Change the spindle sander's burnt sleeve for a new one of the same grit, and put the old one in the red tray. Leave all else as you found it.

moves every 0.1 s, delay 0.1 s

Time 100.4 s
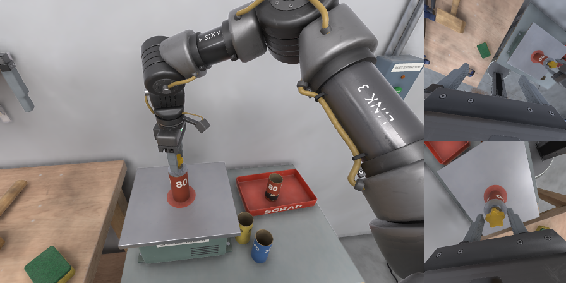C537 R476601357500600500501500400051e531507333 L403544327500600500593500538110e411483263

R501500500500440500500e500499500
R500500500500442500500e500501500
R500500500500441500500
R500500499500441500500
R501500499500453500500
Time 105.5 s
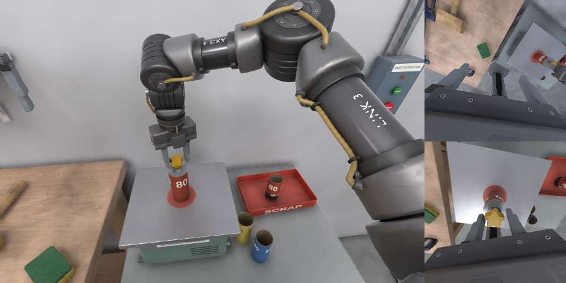C537 R476601357500600500588500548051e533516338 L403544327500600500593500538110e411483263

R500500500500487500500
R499501500500466500500
R499500500500449499500
R499500500500442500500e496487492
R500499500500441500500
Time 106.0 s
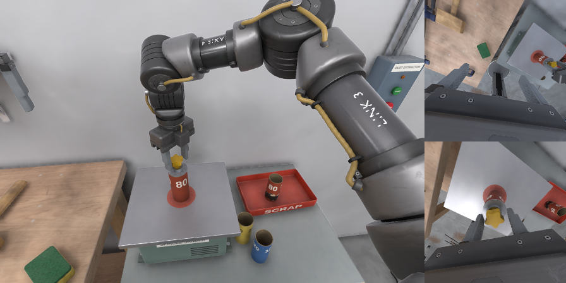C537 R476601357500600500556500583051e533515337 L403544327500600500593500538110e411483263

R501500499500440500500
R500500499500441500500
R500500500500441500500
R500499500500441500500
R500500500500440500500e499497498
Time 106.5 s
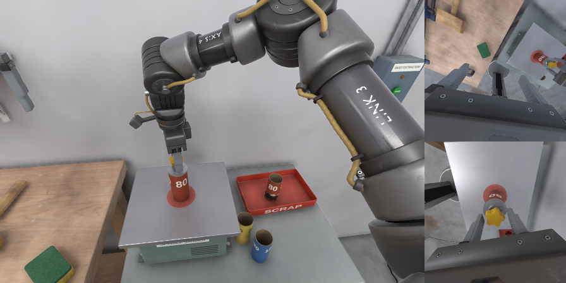C537 R476601357500600500459500591051e531509334 L403544327500600500593500538110e411483263

R500500500500441500500
R500500500500441500500e501502502
R500499500500441500500e501501501
R500500500500442500500e501501501
R500500500500441500500e500500500
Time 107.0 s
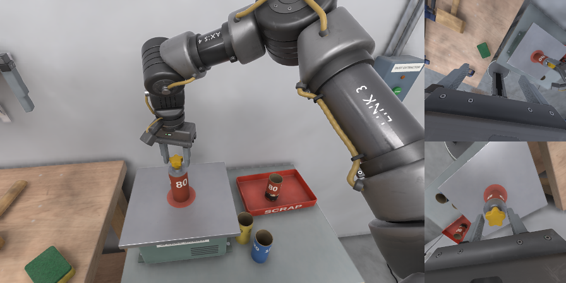C537 R476601357500600500401500513051e531508333 L403545327500600500593500538110e411483263

R499500499500441500500
R499500499500442500500e500500500
R500499500500441500500e501501501
R500500500500440500500e501501501
R500500500500441500500e500500500
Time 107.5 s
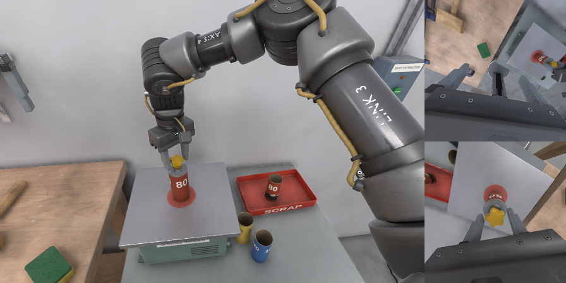C537 R475601357500600500436500423051e530508333 L403545327500600500593500538110e411483263

R500500500500441500500
R500500500500441500500e501500500
R500499499500442500500e501501501
R500500499500442500500e501501501
R500500500500441500500e500500500
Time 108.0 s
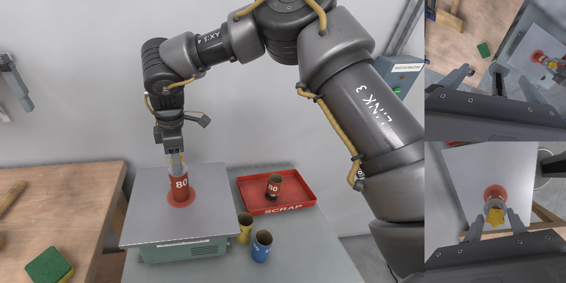C537 R475601357500600500530500405051e530508333 L403545327500600500593500538110e411483263

R500500500500440500500
R500500500500441500500
R500500500500441500500
R500499500500453500500
R500499499500474500500
